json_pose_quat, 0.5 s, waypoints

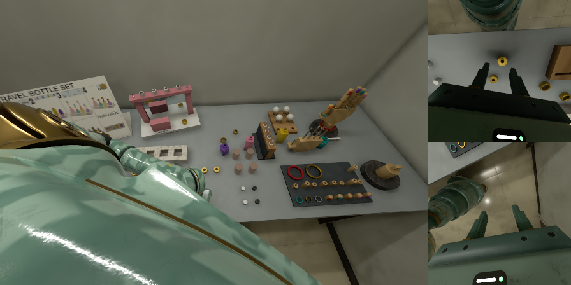R 331 -378 273, -1 0 -100, 51 -86 0, 54. L 169 174 60, 0 -1 -100, -38 92 -1, 44. Base. Head 35 56. Camera 94 41 663, 46 32 -83, 57 -82 0
{"right": {"position": [0.331, -0.378, 0.273], "rotation": [0.002, -0.964, -0.266, 0.003], "gripper": 0.054}, "left": {"position": [0.169, 0.174, 0.060], "rotation": [0.001, 0.195, -0.981, 0.004], "gripper": 0.044}, "base": [0.000, 0.000, 0.000], "head": [0.611, 0.974]}

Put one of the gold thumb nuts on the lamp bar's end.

{"right": {"position": [0.331, -0.378, 0.272]}, "left": {"position": [0.161, 0.172, 0.056], "rotation": [0.001, 0.132, -0.991, 0.004]}, "head": [0.610, 0.974]}
